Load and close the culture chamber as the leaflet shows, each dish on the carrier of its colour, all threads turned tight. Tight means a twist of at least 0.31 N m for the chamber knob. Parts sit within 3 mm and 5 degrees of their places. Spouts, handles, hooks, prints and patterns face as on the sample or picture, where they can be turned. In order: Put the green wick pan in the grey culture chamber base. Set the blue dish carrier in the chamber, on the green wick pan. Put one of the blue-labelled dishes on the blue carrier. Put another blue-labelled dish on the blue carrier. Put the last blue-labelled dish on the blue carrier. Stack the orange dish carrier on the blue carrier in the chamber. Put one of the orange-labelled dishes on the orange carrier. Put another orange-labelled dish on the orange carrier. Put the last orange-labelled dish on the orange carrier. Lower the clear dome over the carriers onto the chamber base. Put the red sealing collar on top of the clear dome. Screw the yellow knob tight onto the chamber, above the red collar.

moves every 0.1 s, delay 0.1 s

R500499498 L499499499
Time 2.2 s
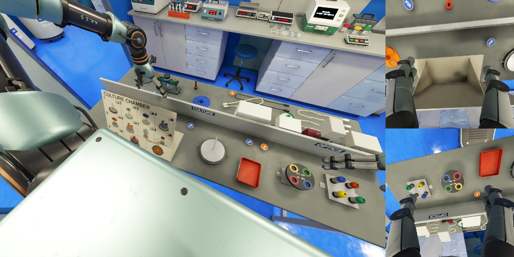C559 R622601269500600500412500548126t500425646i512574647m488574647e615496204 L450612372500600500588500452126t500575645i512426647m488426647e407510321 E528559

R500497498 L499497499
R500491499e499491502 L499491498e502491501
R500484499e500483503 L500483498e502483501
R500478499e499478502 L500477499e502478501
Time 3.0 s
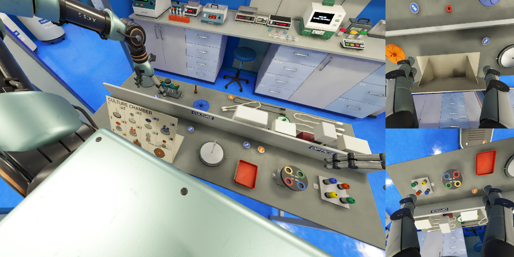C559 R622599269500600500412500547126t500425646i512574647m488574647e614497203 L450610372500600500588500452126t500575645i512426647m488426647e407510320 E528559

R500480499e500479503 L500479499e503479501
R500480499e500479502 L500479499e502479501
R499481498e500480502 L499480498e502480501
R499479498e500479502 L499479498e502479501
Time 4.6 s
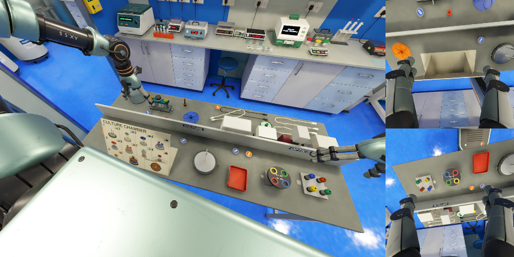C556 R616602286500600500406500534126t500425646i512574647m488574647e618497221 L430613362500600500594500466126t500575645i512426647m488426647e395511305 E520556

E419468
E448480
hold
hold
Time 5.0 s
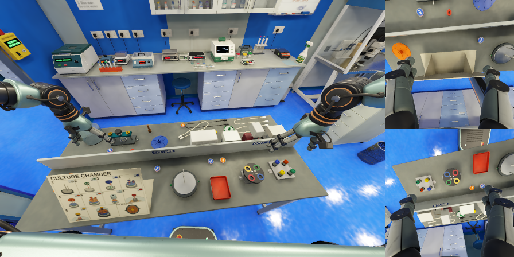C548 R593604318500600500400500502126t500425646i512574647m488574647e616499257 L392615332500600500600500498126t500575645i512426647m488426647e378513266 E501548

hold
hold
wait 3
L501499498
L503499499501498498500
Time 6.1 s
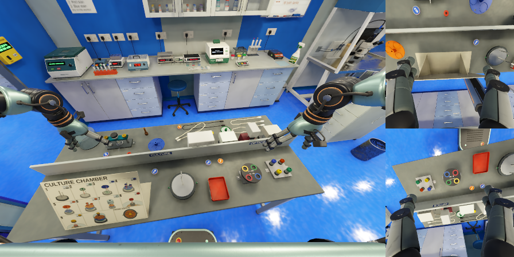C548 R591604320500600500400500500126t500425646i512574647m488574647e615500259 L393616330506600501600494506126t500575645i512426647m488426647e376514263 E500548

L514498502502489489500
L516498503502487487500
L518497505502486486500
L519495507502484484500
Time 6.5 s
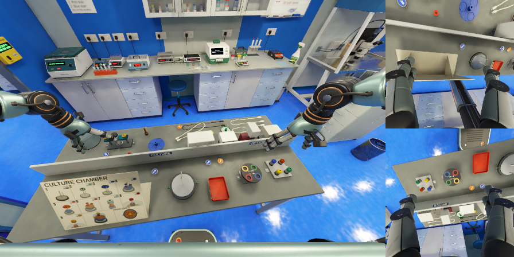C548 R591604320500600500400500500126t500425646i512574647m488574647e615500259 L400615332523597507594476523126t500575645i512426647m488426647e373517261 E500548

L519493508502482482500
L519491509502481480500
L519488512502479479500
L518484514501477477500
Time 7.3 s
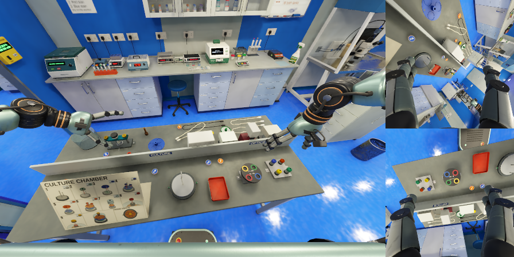C548 R591604320500600500400500500126t500425646i512574647m488574647e615500259 L416604345565566537530432567126t500575645i512426647m488426647e365531252 E500548

L502474520495475468500
L496473520494474466500
L491474520493475465500e495532487
L486475520491475462500e497528490
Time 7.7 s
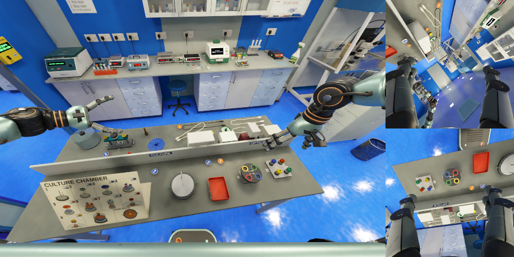C548 R591604320500600500400500500126t500425646i512574647m488574647e615500259 L416592356571535561468439573126t500575645i512426647m488426647e362544246 E500548

L480479519490476460500e498531490
L476483517490478459500e500536490
L471488516488478457500e501537492
L468493516487479455500e505538491
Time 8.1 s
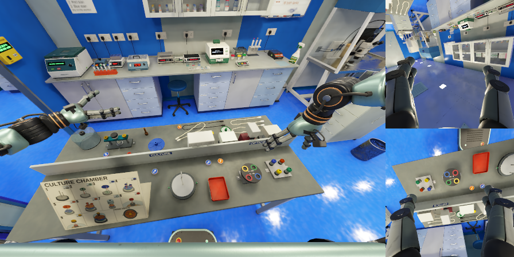C548 R591604320500600500400500500126t500425646i512574647m488574647e615500259 L406583366558507581420487559126t500575645i512426647m488426647e361558242 E500548

L464500515485479452500e505540494
L460510515483478448500
L459520516480478446500
L464528515478481448500
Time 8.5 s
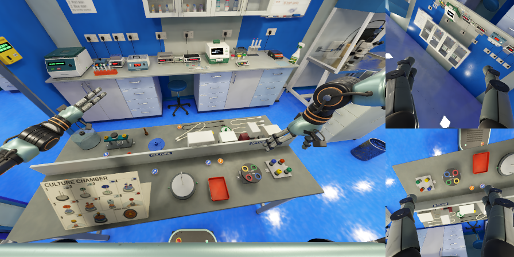C548 R591604320500600500400500500126t500425646i512574647m488574647e615500259 L388586374528496596425561524126t500575645i512426647m488426647e364574239 E500548

L471530513479483454500
L477531511479485461500
L483530508479486466500
L488528505480487469500
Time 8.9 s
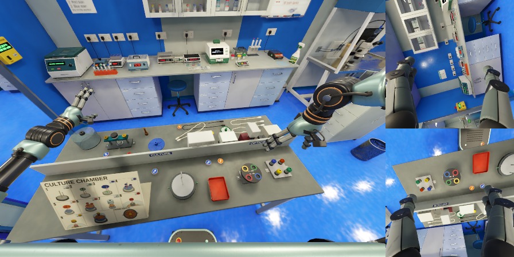C548 R591604320500600500400500500126t500425646i512574647m488574647e615500259 L376600380507518598479597484126t500575645i512426647m488426647e369588242 E500548

L491525502481488472500
L495523500481488474500
L498522498481488475500
L500519496482488477500
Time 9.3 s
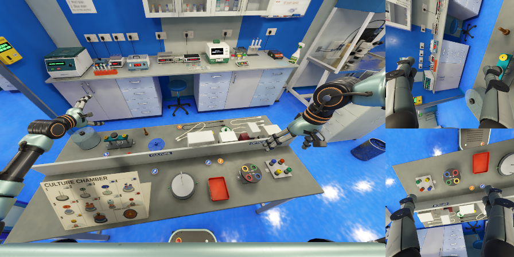C548 R591604320500600500400500500126t500425646i512574647m488574647e615500259 L372612381503543590525587457126t500575645i512426647m488426647e374595248 E500548

L501517495482488479500
L502515494482487481500
L502512492482487482500
L501509491482487484500
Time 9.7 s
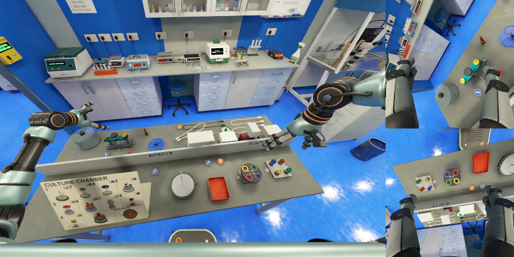C548 R591604320500600500400500500126t500425646i512574647m488574647e615500259 L373620379504565576558560445126t500575645i512426647m488426647e378598256 E500548

L499507490483486487500
L498505490484485489500
L496503489485485491500
L495501488485485492500
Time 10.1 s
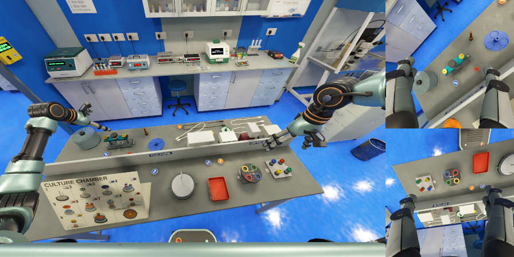C548 R591604320500600500400500500126t500425646i512574647m488574647e615500259 L372624375504582558579532448126t500575645i512426647m488426647e382599264 E500548

L495499487485485494500
L496497487486484495500
L496495487487485496500
L496494487488486497500
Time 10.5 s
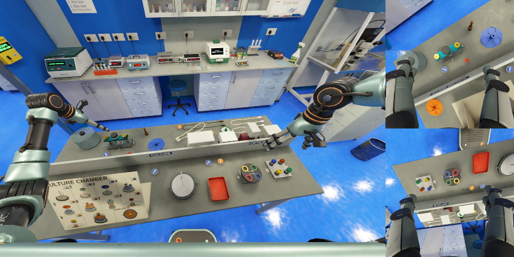C548 R591604320500600500400500500126t500425646i512574647m488574647e615500259 L370624370501592540592515463126t500575645i512426647m488426647e385597272 E500548

L496494487488486497500
L497494487489487497500
L498493488491488498500
L499492489492489499500
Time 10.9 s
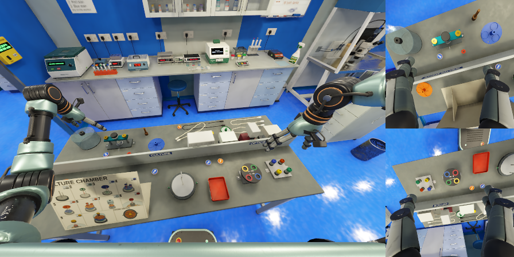C548 R591604320500600500400500500126t500425646i512574647m488574647e615500259 L368622364499597524598506481126t500575645i512426647m488426647e387595278 E500548

L500493490493490499500
L500494492494492500500
L500494493495494500500
L500495494496495499500
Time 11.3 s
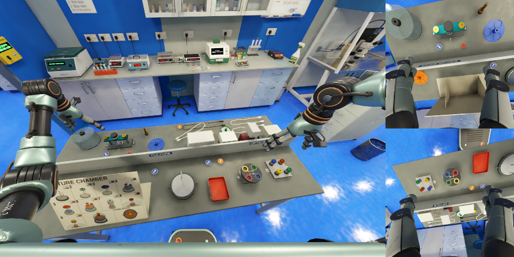C548 R591604320500600500400500500126t500425646i512574647m488574647e615500259 L368619361497599513600503495126t500575645i512426647m488426647e389593282 E500548

L500496495497496500500
L500497496498498500500
L501498497499499500500
hold
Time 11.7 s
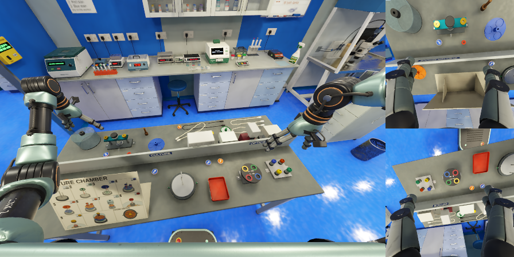C548 R591604320500600500400500500126t500425646i512574647m488574647e615500259 L368618359497600509600503499126t500575645i512426647m488426647e390592283 E500548

hold
L500500499
hold
hold
hold
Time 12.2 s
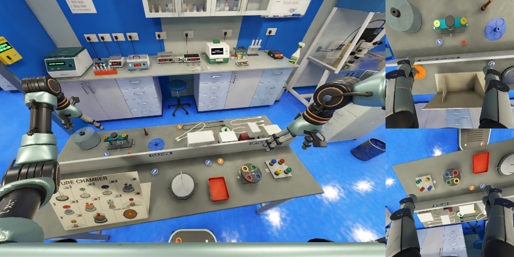C548 R591604320500600500400500500126t500425646i512574647m488574647e615500259 L368618359497600509600503500126t500575645i512426647m488426647e390592283 E500548

R499500498500500502500
R497500499500499504500
R495500500501499505500
R493500500501499506500
R492499500501499508500
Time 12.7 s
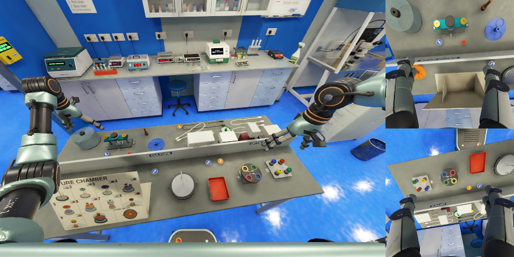C548 R589604320495600500400495499126t500425646i512574647m488574647e617501258 L368618359497600509600503500126t500575645i512426647m488426647e390592283 E500548

R490499501501499509500
R489499502502499510500
R487498503503499512500
R487496504503498514500
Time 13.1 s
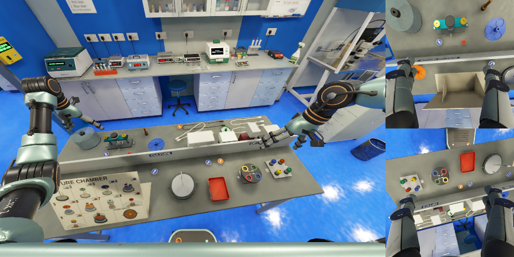C548 R585604321482598502402482497126t500425646i512574647m488574647e620504257 L368618359497600509600503500126t500575645i512426647m488426647e390592283 E500548

R486495506504498515500
R485493508505499516500
R484491509506499518500
R486489510508499518500
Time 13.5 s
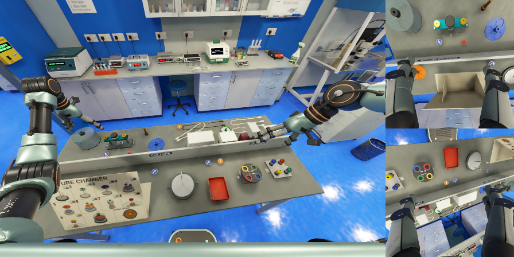C548 R577602325461592507408461493126t500425646i512574647m488574647e625510255 L368618359497600509600503500126t500575645i512426647m488426647e390592283 E500548

R487487512510500519500
R489485514511501519500
R491483516512501519500
R494481518513502520500
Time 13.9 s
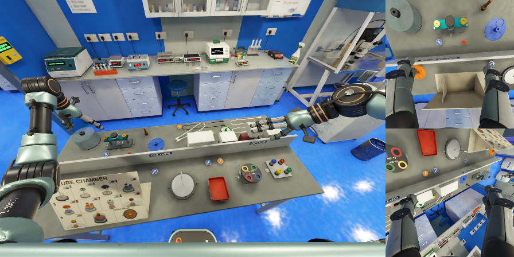C548 R571596332437575519423438486126t500425646i512574647m488574647e632521251 L368618359497600509600503500126t500575645i512426647m488426647e390592283 E500548

R497479520514505520500
R502478521515507520500
R508476522517508520500
R514476522517510519500
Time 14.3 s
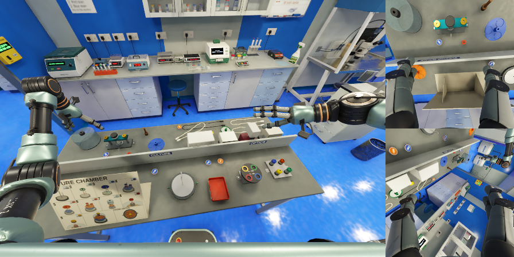C548 R569587342420548536442422475126t500425646i512574647m488574647e637533247 L368618359497600509600503500126t500575645i512426647m488426647e390592283 E500548

R520478523517513518500
R525481523517515517500e505536491
R531484522516517517500e502534491
R537489520514519516500e501538491
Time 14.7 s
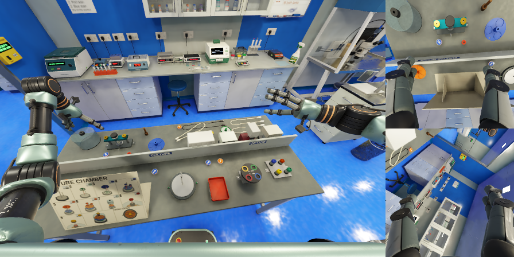C548 R577577353420513559459417463126t500425646i512574647m488574647e639548243 L368618359497600509600503500126t500575645i512426647m488426647e390592284 E500548

R542494518513520514500e499542489
R547501516511522513500e496543490 L500499498
R549509513508524513500e494544491
R550518510506525513500
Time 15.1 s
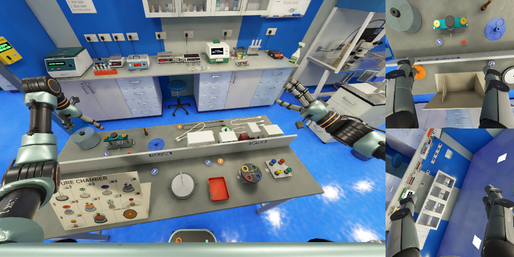C548 R596574363442485580465416458126t500425646i512574647m488574647e639565239 L368618359497600509600503500126t500575645i512426647m488426647e390592283 E500548

R550527507503525512500
R547535504499524511500
R543543502496523511500
R536550499494521510500
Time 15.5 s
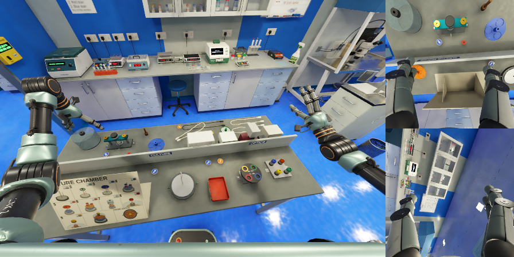C548 R619586368478473594467411467126t500425646i512574647m488574647e634584235 L368618359497600509600503500126t500575645i512426647m488426647e389592283 E500548

R531559497491520510500
R518559501486514506500
R502543511483504499500
R493525519482496494500
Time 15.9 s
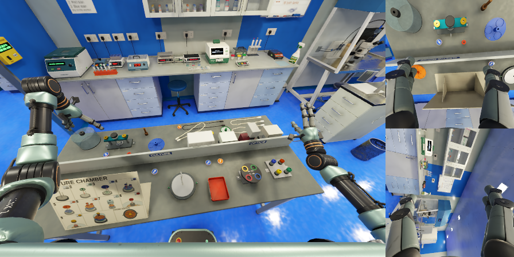C548 R632611368508486599473404489126t500425646i512574647m488574647e624601232 L368618359497600509600503500126t500575645i512426647m488426647e390592283 E500548

R491514520482493491500
R494511516482493490500
R496510512483493491500
R497509509483493491500
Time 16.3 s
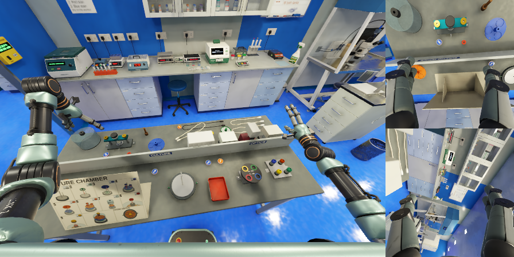C548 R629621376500513599462408512126t500425646i512574647m488574647e622604239 L368618359497600509600503500126t500575645i512426647m488426647e390592283 E500548

R498509506483493491500
R501509502483494491500
R502508500482494492500
R503506498483495492500
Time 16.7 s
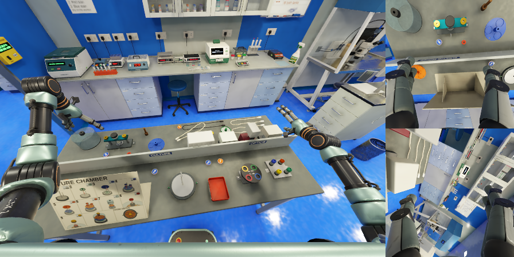C548 R628626380494538592448420529126t500425646i512574647m488574647e622603246 L368618359497600509600503500126t500575645i512426647m488426647e390592283 E500548

R504505495483495492500
R505504493484495492500
R506503492484493490500
R506503492485491487500
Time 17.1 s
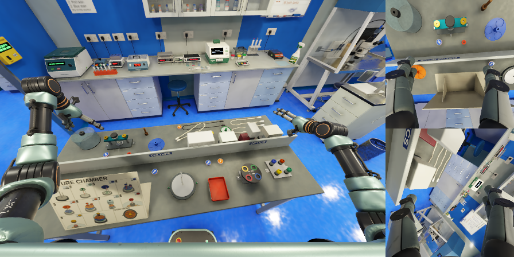C548 R630629378493561579437436543126t500425646i512574647m488574647e622601253 L368618359497600509600503500126t500575645i512426647m488426647e390592283 E500548

R506503493485489485500
R506502492486489485500
R504500491486488487500
R503498490486488488500
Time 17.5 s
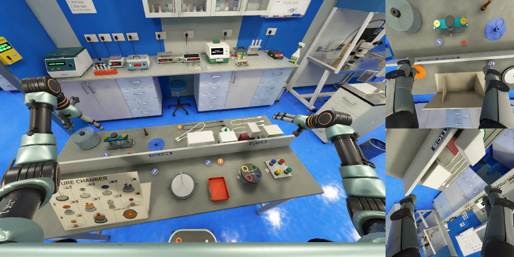C548 R633631375496578563419461544126t500425646i512574647m488574647e619600261 L368618359497600509600503500126t500575645i512426647m488426647e390592283 E500548

R503496490487488490500
R502496489487489491500
R501494488487489492500
R500493488488490494500
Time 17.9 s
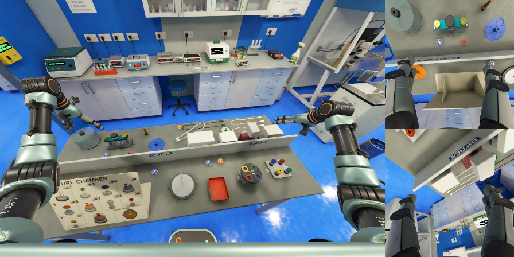C548 R635631370500589545407483533126t500425646i512574647m488574647e616599269 L368618359497600509600503500126t500575645i512426647m488426647e390592283 E500548

R500492489489490495500
R499492489489491496500
R499491489490492496500
R499491489491492497500
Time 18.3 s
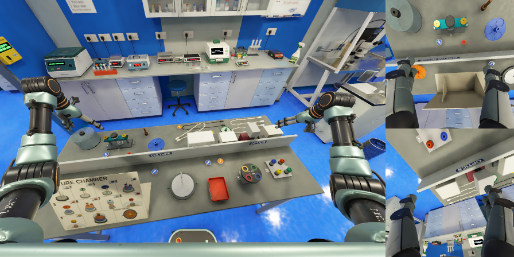C548 R634628365501596529402495520126t500425646i512574647m488574647e613597275 L368618359497600509600503500126t500575645i512426647m488426647e390592283 E500548

R498492490491493498500
R498491490492493499500
R498491491493494499500
R498492492494495499500
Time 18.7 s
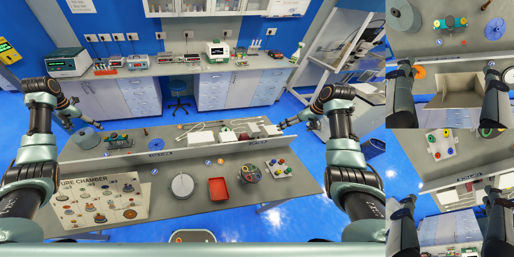C548 R634625361502599516400501509126t500425646i512574647m488574647e611595280 L368618359497600509600503500126t500575645i512426647m488426647e390592283 E500548

R498493493495496500500
R498494494496497500500
R498495495497497500500
R499497496498498500500
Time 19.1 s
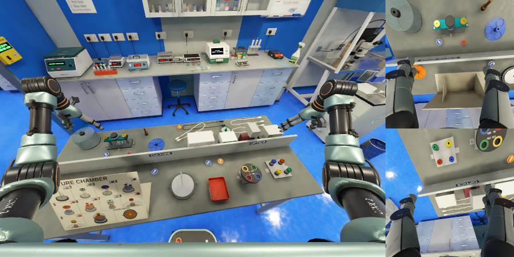C548 R633622358502600508400502503126t500425646i512574647m488574647e610593282 L368618359497600509600503500126t500575645i512426647m488426647e390592283 E500548

R500498497498499500500
R500498497
hold
hold
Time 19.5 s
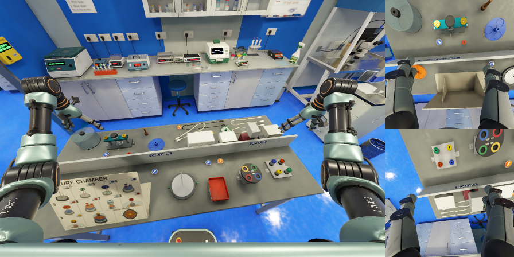C548 R633621357502600505400502500126t500425646i512574647m488574647e610592283 L368618359497600509600503500126t500575645i512426647m488426647e390592283 E500548

R500499499
hold
B501500501
B507497506
B518494515
B530491525
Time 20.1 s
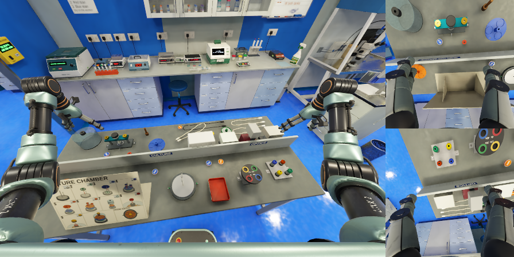C548 R633621358502600506400502500126t500425646i512574647m488574647e610593284 L368618359497600509600503500126t500575645i512426647m488426647e390592284 E500548

B539488532
B546486538
B550485542
B552484544
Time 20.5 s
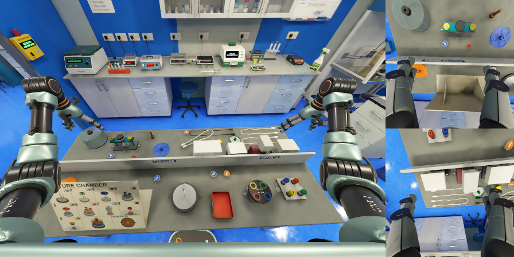C548 R633622358501600505400501500126t500425646i512574647m488574647e609592280 L368619359497600509600503500126t500575645i512426647m488426647e390592283 E500548

B552484544
B548486541
B544487538
B535489530
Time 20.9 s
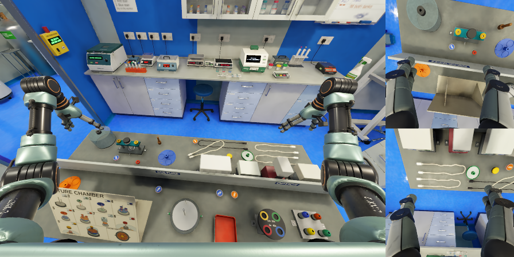C548 R632621357501600505400501500126t500425646i512574647m488574647e609592279 L367618358497600509600503500126t500575645i512426647m488426647e389592281 E500548

B526492523
B516495514
hold
hold
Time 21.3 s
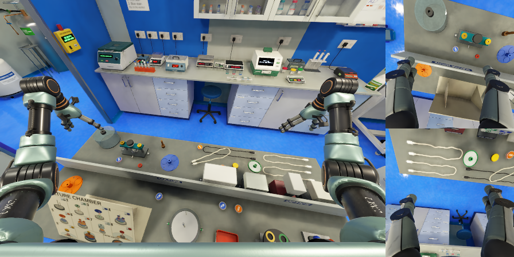C548 R633622356502600505400502500126t500425646i512574647m488574647e610592281 L368619358497600509600503500126t500575645i512426647m488426647e389592280 E500548

hold
hold
hold
hold
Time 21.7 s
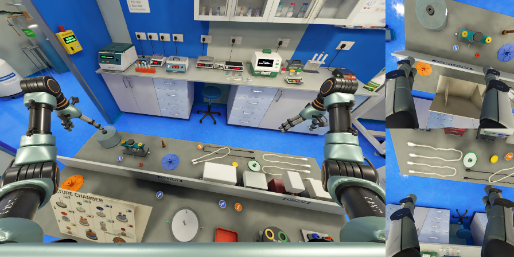C548 R633621358502600506400502500126t500425646i512574647m488574647e610593285 L368618359497600509600503500126t500575645i512426647m488426647e389592284 E500548

hold
hold
hold
hold
